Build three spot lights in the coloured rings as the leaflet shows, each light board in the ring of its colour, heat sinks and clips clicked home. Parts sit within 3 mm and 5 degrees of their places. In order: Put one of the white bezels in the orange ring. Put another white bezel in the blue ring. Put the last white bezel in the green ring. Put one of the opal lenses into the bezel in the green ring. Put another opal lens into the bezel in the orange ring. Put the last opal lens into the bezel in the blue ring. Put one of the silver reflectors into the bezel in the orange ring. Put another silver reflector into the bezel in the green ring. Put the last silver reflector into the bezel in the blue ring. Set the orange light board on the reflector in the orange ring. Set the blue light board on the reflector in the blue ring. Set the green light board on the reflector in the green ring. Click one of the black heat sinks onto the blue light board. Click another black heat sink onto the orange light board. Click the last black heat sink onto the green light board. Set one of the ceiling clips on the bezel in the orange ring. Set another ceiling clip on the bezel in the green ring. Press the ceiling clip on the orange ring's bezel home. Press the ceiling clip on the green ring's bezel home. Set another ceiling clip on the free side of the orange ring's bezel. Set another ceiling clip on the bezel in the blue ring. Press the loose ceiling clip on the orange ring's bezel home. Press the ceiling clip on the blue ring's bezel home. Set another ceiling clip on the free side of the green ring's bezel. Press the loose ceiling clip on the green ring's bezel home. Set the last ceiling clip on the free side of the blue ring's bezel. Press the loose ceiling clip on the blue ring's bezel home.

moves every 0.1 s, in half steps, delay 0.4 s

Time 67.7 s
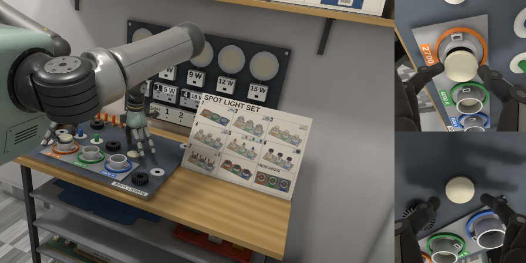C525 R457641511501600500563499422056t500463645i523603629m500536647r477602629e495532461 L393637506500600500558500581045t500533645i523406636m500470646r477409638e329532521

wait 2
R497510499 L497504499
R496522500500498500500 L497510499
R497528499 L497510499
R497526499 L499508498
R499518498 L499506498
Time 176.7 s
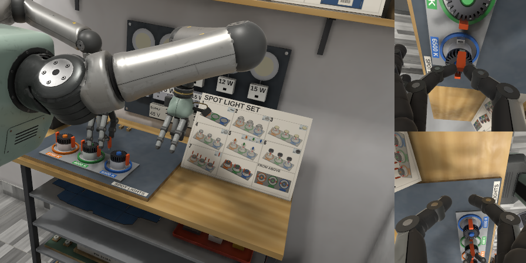C525 R497611474500600500465500406022t500479645i523603629m500519646r477602629e523523408 L437625489519598492532501595000t500510642i523422645m500496643r477419644e356531517

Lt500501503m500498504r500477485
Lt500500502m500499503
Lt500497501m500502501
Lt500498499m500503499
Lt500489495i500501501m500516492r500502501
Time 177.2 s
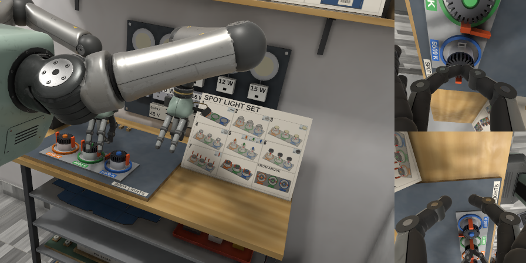C525 R497611474500600500465500406022t500479645i523603629m500519646r477602629e523523408 L437628489519598492532502595000t500510644i523410639m500495645r477409638e357533518

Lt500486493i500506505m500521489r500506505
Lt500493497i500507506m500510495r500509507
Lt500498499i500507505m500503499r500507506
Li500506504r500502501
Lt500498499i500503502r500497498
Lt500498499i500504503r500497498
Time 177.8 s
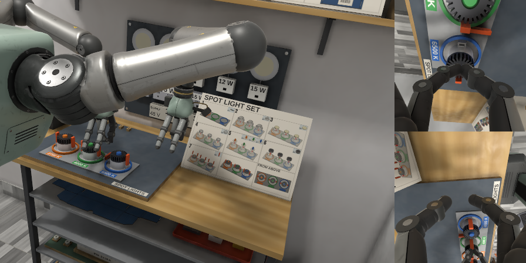C525 R497611474500600500465500406022t500479645i523603629m500519646r477602629e523523408 L437628489519598492532502595000t500508644i523399631m500496646r477402633e357533518

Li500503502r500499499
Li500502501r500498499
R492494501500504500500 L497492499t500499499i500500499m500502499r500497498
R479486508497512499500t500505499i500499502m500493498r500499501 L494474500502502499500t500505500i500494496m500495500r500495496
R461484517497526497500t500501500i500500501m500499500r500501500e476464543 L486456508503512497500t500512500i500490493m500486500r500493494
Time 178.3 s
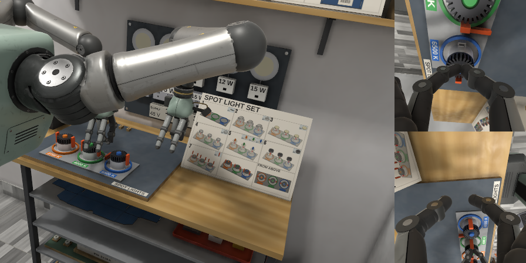C525 R497611474500600500465500406022t500479645i523603629m500519646r477602629e523523408 L437628489519598492532502595000t500509645i523407637m500495647r477407637e357533518

R442490527494540496500t500504499m500495499r500500501e465456565 L470442518506524493500t500514500i500490493m500484500r500496497
R426498535492552495500t500500501m500502501r500500499e460470586 L452436531511538489500i500493494
R415508541490560495500r500499500e456486598 L439438542514550486500t500506500r500496496
R413516542490564495500t500499500m500502501r500501499e449488596 L432446547515558484500r500497497
R412522540490566495500e441488593 L430456548517562483500i500497497
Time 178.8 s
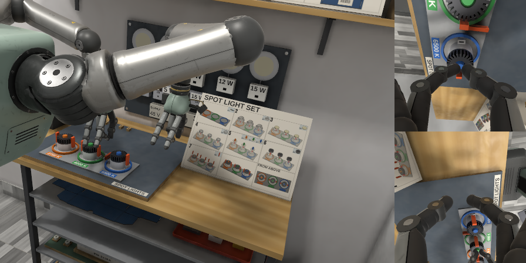C525 R494610476500600498456499410017t500481645i523603629m500516645r477603629e521519413 L437623490519598492536500593005t500513645i523405635m500490646r477404635e354530518

R414524539492564497500e443502586 L431462548518562485500t500499500i500497498m500501500
R414528539492564497500e445522585 L429468549518562485500t500499500m500501500
R414532539490564497500e447532580 L431474548518562485500i500497497
R417536540490562497500e449542575 L431480550518560485500
R421544539492560495500e452552570 L437486548516558485500i500499499
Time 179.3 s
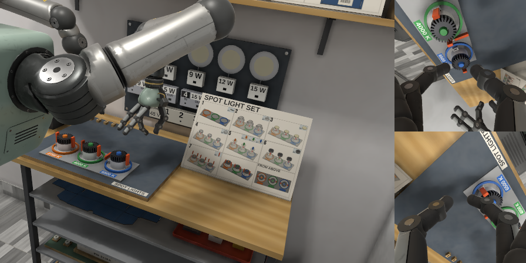C525 R472612487501599487415495448019t500481645i523602630m500517646r477603629e507513438 L421608502529595493573482566027t500523645i523401632m500478646r477398630e328522518

R424550536492558495500e453556563 L445496540514552486500
R434554529493552498500e459554550 L458506531513540489500
R452556520496538500500e469552537 L476516516509524495500
R471550513497524499500 L491518505504510499500
R487540505500512500500
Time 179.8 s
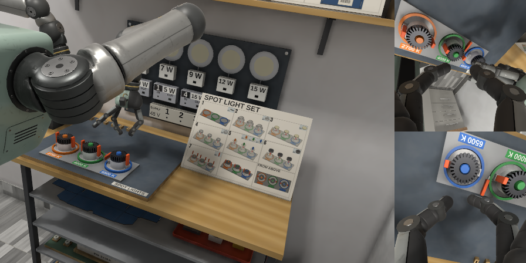C525 R449622498496598478400497506019t500481645i523602630m500518647r477603629e493522459 L402601515538592488592463513026t500523645i523397629m500479646r477398629e301523512

R497526499502504499500 L501502497
R501510497 L500498496
hold
hold
hold
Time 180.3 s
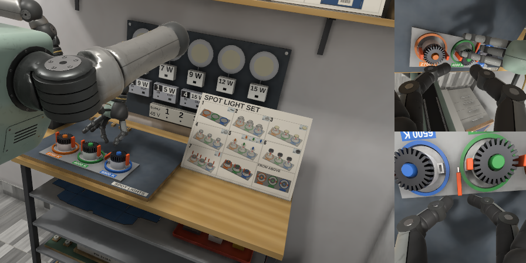C525 R437635504490596475407500536019t500481645i523602630m500518647r477603629e485535468 L396604520541590486590458491026t500523645i523397629m500479646r477398629e294526510

hold
hold
R503498497 L506498498
hold
R503498497
hold
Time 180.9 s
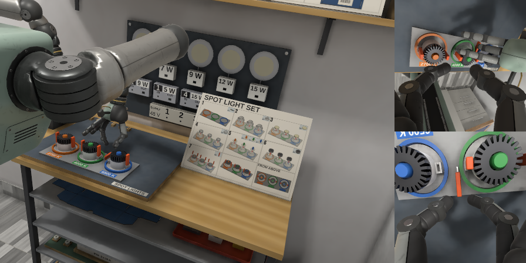C525 R437638504491597476407500537019t500481645i523602630m500518647r477603629e485536469 L396604520541590486590458492026t500523645i523397629m500479646r477398629e294526510

hold
R500512496496500501500
R500526496494498502500
R500532496
R501530497498500501500
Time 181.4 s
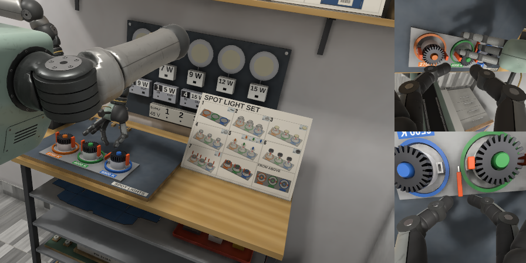C525 R437638504491597476407500537019t500481645i523602630m500518647r477603629e485536468 L397604520541590486590458492026t500523645i523397629m500479646r477398629e295526511

R500522496
R499514498
R499508498
R501504497
hold
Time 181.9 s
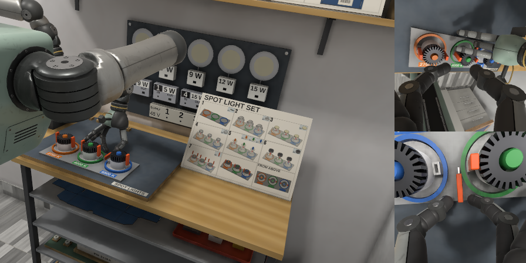C525 R437645503490596473407500536019t500481645i523602630m500518647r477603629e484540470 L397605520541590486590458492026t500523645i523397629m500479646r477398629e295526511

R501500497
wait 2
Rt500503500m500497500
R501502497t500504500m500495500
hold
Rt500504500m500495500
Rt500504500m500495500
Rt500504500m500495500
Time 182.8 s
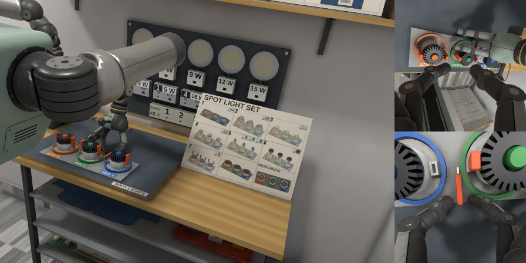C525 R437647503490596473407500536019t500481645i523602630m500517647r477603629e483542471 L397604520541590486590458492026t500523645i523397629m500479646r477398629e295526511

Rt500504500m500495500
Rt500504500m500495500
R501502502t500503499m500495498r500499501
R505502507t500506497i500495504m500489495r500495504
R507502512t500510495i500494505m500485492r500494505
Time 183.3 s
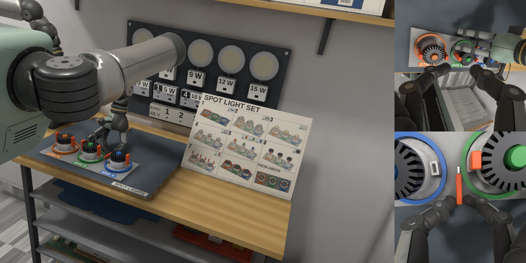C525 R437647503490596473407500536008t500485645i523602630m500511647r477603629e483542471 L397604520541590486590458492026t500523645i523397629m500479646r477398629e295526511

R508502514i500494505r500494505
R507500512t500507497i500494505m500489495r500494505
R507498506t500504499i500494505m500493497r500494505
R503498501i500493505r500493505
Ri500497502r500493504
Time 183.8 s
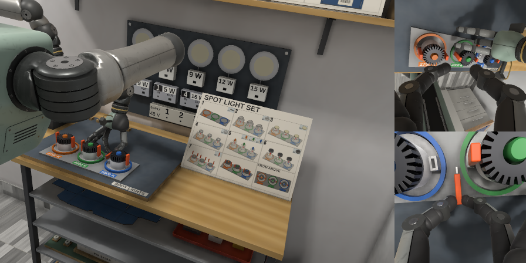C525 R438647505490596473407500536003t500487644i523599632m500508646r477599632e482542471 L397604520541590486590458492026t500523645i523397629m500479646r477398629e295526511

Rr500496503
Ri500499500r500496502
Rt500504499m500495498
R501498497t500501499i500499500m500498499r500499500
Rt500499500i500501500m500501500r500502499
